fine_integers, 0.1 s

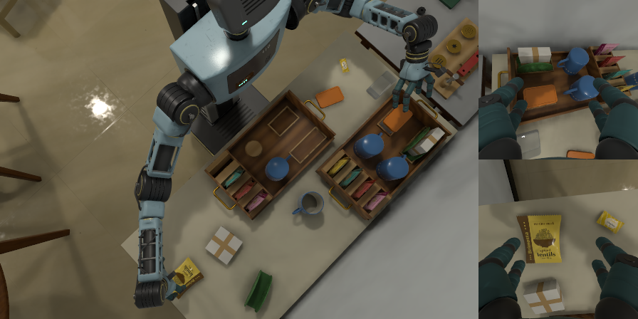R 385 -645 872, -1 0 -100, -100 8 1, 102, tips 19 -59 131, 19 59 131, -19 59 131, -19 -59 131. L 520 330 1003, 63 -31 -71, -21 -95 23, 94, tips 19 55 131, 19 -55 131, -19 -55 131, -19 55 131. Base. Camera 395 -307 2021, -12 10 -99, 69 72 -1
38505,-64460,87240,21323,-23028,-110,10211,1868,-5929,13082,1857,5902,13089,-1857,5902,13074,-1857,-5872,13097,52010,33001,100342,26532,-1638,10169,9419,1889,5518,13122,1857,-5520,13126,-1857,-5495,13139,-1857,5473,13135,0,0,0

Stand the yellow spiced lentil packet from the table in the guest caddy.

38442,-64471,87268,21340,-23045,-78,10195,1867,-5912,13086,1857,5881,13093,-1857,5881,13078,-1857,-5878,13090,51911,32998,100377,26517,-1641,10207,9452,1885,5521,13118,1857,-5532,13126,-1857,-5502,13133,-1857,5506,13129,2309,74,4
